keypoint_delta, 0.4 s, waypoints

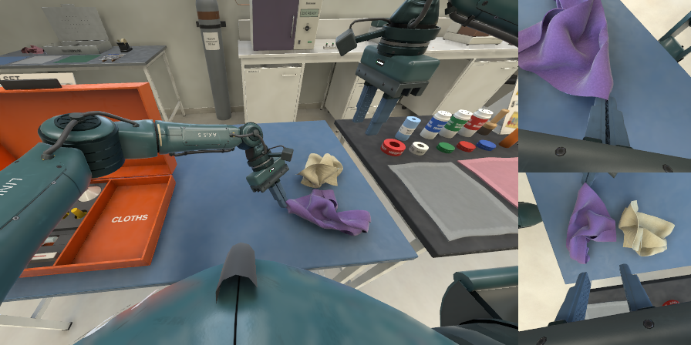R 216 186 322, 1 100 -1, -14 1 99, 39. L 69 421 290, 47 77 -43, -67 0 -74, 2. Base. Head -5 46. Camera 455, 0 72 70, 100 0 0

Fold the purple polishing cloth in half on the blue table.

R500500500 L486469499501502505495502499 B500500500
